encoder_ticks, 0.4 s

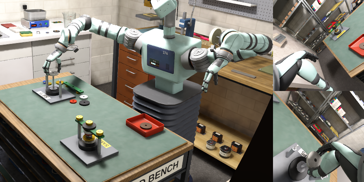R joints 88 86 -77 104 92 -71 72, 563 -347 144, 1 0 -100, 99 -13 1, 49, tips 13 9 105, 20 71 106, 5 70 105. L joints 71 126 -49 111 133 -74 33, 397 459 282, 0 0 -100, -100 0 0, 81, tips 13 10 103, 18 -89 104, 3 -90 105. Torso joints 241. Camera 1547 996 767, -72 -57 -40, -64 76 7
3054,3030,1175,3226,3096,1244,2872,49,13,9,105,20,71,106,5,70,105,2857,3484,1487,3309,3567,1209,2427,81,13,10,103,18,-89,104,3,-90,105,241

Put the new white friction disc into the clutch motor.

3036,3023,1171,3224,3084,1258,2872,34,14,20,104,19,66,106,5,64,104,2857,3483,1487,3309,3566,1208,2427,81,13,10,103,18,-89,104,3,-90,105,241
